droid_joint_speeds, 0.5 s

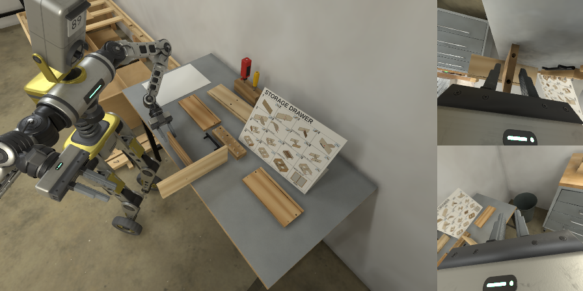R joints 81 88 -36 121 -101 76 -146, 436 -380 500, 89 0 -46, 0 -100 0, 20. L joints 42 65 -108 134 -41 -43 -89, 304 112 55, 67 -54 -51, 63 77 0, 40. Torso joints 446. Base. Camera 745 -547 1001, -16 57 -80, 96 27 0

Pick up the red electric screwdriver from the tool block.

[0.00, 0.00, 0.00, 0.00, 0.00, 0.00, 0.00, 0.82, 0.26, 0.84, 0.20, 0.21, -0.15, 0.81, 0.22, 0.27, 0.000, 0.000, 0.000, 0.000]
